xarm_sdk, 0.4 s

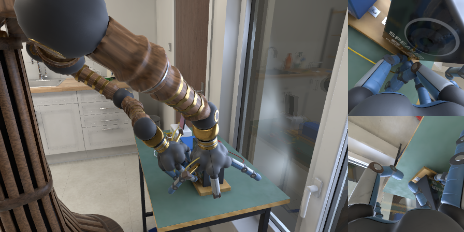R 410 -612 895, 23 0 -97, 58 80 14, 25, tips 0 -22 163, 146 0 158, 0 22 163, -146 0 157. L 438 -472 854, 57 -28 -77, 69 -35 64, 0, tips 0 -33 117, 9 1 178, 0 6 154, -13 1 180. Base. Camera -67 -1021 1369, 57 75 -33, 80 -60 0
right.set_servo_cartesian([409.8, -611.6, 895.3, 172.1, 10.6, 142.5])
right.set_gripper_position(107)
right.move_thumb(0.0, -22.2, 163.2)
right.move_index(145.7, 0.2, 157.9)
right.move_middle(-0.4, 22.0, 163.1)
right.move_ring(-146.2, -0.1, 157.2)
left.set_servo_cartesian([437.9, -471.8, 854.5, 140.5, -0.3, 63.2])
left.set_gripper_position(0)
left.move_thumb(0.0, -33.1, 116.7)
left.move_index(9.3, 1.3, 177.8)
left.move_middle(0.1, 6.2, 153.7)
left.move_ring(-13.2, 1.4, 179.7)
base.move(0.0, 0.0, 0.0)

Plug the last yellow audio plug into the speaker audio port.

right.set_servo_cartesian([409.8, -611.4, 895.5, 172.1, 10.6, 142.5])
right.set_gripper_position(108)
right.move_thumb(0.0, -22.5, 163.6)
right.move_index(145.2, 0.2, 158.5)
right.move_middle(-0.4, 22.5, 162.3)
right.move_ring(-146.3, -0.1, 157.2)
left.set_servo_cartesian([441.6, -472.9, 855.3, 140.5, -0.3, 63.3])
left.move_thumb(0.0, -34.3, 119.5)
left.move_index(-5.2, 3.0, 168.9)
left.move_middle(-0.5, 15.5, 146.1)
left.move_ring(3.6, 0.1, 169.7)
